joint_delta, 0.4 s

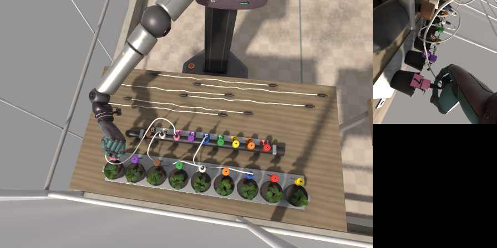R joints 37 103 -21 15 -65 -67 -7, 782 -347 124, 94 -18 -29, 24 96 16, 0, tips 15 37 106, 19 58 108, 7 45 63, -10 43 56, -22 42 51. Torso joints 799. Base. Camera 867 10 909, -30 -11 -95, -14 99 -7

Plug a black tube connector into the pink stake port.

R501500500498500499503511t501492500i498508499m500499506r500498504l500499503 B500500500
